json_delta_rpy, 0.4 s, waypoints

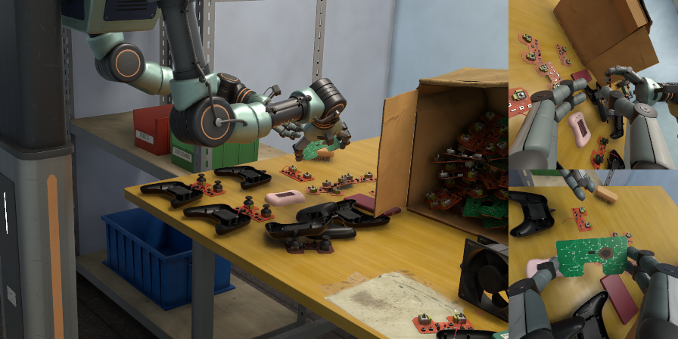R 545 -166 136, 50 54 -68, 86 -39 33, 93, tips 0 -57 146, 12 54 146, -12 52 147. L 579 -39 156, 32 -91 -27, -50 -41 76, 20, tips 0 19 145, 12 -17 146, -12 -18 146. Camera -679 -1439 654, 59 74 -31, 79 -62 4

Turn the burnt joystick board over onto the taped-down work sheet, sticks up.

{"right": {"position": {"x": 53.4, "y": 38.0, "z": -4.3}, "rotation": {"roll": -9.5, "pitch": -11.0, "yaw": 25.0}, "grip": 0.62, "thumb": {"thumb_x": 0.0, "thumb_y": 10.7, "thumb_z": 0.3}, "index": {"index_x": 0.0, "index_y": -9.6, "index_z": 0.4}, "middle": {"middle_x": 0.0, "middle_y": -5.2, "middle_z": 0.5}}, "left": {"position": {"x": 0.5, "y": -0.6, "z": -4.8}, "grip": 0.16, "thumb": {"thumb_x": 0.0, "thumb_y": 0.3, "thumb_z": 0.1}, "index": {"index_x": 0.0, "index_y": -0.3, "index_z": 0.1}, "middle": {"middle_x": 0.0, "middle_y": -0.7, "middle_z": -0.1}}}
